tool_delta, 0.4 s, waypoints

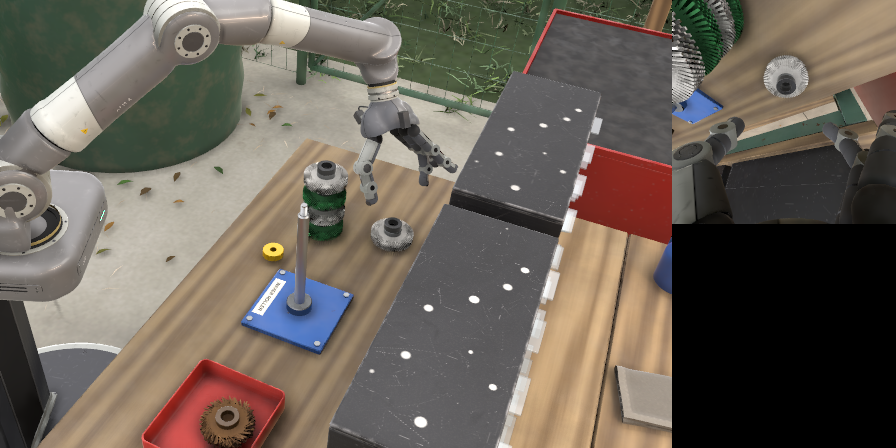R 185 872 1186, 24 89 -38, 84 1 55, 108, tips 0 -67 176, 30 125 157, 0 65 178, -30 119 162. Camera 1012, 4 64 77, 100 -7 0

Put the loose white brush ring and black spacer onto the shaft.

R553505602500500503499t500499500i500499501m500500500r500506494
